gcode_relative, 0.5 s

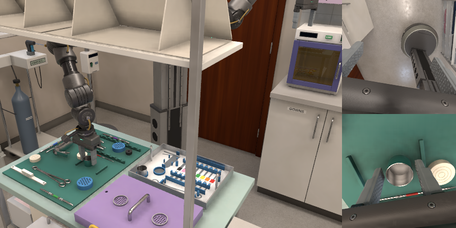R 238 -636 34, 0 0 -100, -91 -42 0, 51. L 400 411 511, 0 0 -100, 0 -100 0, 110. Base. Camera 1314 -957 760, -75 50 -43, 55 83 1

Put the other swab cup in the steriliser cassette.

T1 G91 G1 X0.2 Y0.3 Z-0.2 A0.0 B0.0 C0.0 S29.0
